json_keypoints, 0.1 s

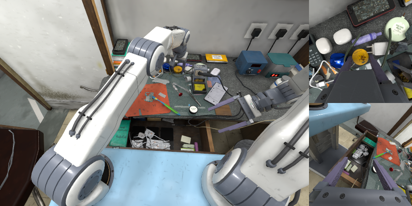R 512 -222 91, -16 81 -56, 89 36 27, 80. L 888 -97 16, 26 -9 -96, -34 -94 0, 52. Camera 233 4 575, 58 3 -81, 6 -100 0
{"right": {"points": [531.5, -319.6, 158.0, 467.9, -240.3, 77.0, 556.9, -203.9, 104.4]}, "left": {"points": [857.0, -86.2, 131.5, 876.0, -131.3, 16.2, 900.5, -63.6, 16.2]}}

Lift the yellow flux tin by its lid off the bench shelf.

{"right": {"points": [531.4, -319.6, 158.1, 467.8, -240.3, 77.1, 556.8, -203.9, 104.5]}, "left": {"points": [856.4, -86.3, 132.8, 877.6, -125.7, 17.5, 897.9, -69.5, 17.5]}}
